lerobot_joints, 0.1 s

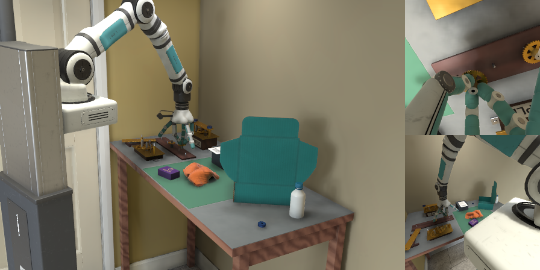R joints -7 52 94 0 33 6, 618 67 66, 0 0 -100, 100 0 0, 7, tips 0 -9 146, 108 -35 133, 7 10 146, -8 10 146, -108 -35 134. Torso joints 803. Camera -653 -1302 663, 69 67 -29, 70 -71 2
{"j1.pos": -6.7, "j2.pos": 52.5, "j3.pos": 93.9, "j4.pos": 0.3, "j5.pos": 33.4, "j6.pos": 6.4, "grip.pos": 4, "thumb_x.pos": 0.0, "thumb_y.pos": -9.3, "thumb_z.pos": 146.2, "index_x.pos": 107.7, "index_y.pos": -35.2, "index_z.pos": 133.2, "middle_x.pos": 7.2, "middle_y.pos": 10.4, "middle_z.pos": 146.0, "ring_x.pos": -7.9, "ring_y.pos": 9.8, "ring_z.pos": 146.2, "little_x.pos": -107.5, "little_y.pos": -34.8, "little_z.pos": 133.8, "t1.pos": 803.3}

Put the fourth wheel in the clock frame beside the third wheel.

{"j1.pos": -8.1, "j2.pos": 46.9, "j3.pos": 98.6, "j4.pos": 0.2, "j5.pos": 34.4, "j6.pos": 9.2, "grip.pos": 0, "thumb_x.pos": 0.0, "thumb_y.pos": -0.4, "thumb_z.pos": 140.9, "index_x.pos": 101.8, "index_y.pos": -33.2, "index_z.pos": 138.2, "middle_x.pos": 2.7, "middle_y.pos": 3.7, "middle_z.pos": 141.5, "ring_x.pos": -2.6, "ring_y.pos": 3.7, "ring_z.pos": 141.6, "little_x.pos": -101.7, "little_y.pos": -32.9, "little_z.pos": 138.7, "t1.pos": 803.3}
